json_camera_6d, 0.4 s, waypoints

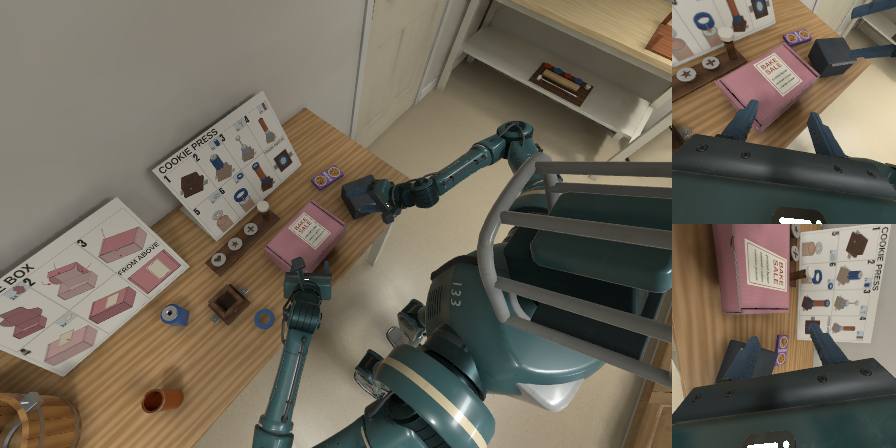R 64 -67 945, -78 5 63, -55 -54 -64, 70. L -66 110 851, 0 -39 92, 100 4 2, 69. Base. Camera 1002, 5 -45 -89
{"right": {"position": [0.064, -0.067, 0.945], "rotation": [-0.306, 0.842, -0.445, -0.552, -0.538, -0.637], "gripper": 0.070}, "left": {"position": [-0.066, 0.110, 0.851], "rotation": [0.045, -0.920, -0.389, 0.999, 0.041, 0.016], "gripper": 0.069}, "base": [0.000, 0.000, 0.000]}

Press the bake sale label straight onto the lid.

{"done": true}
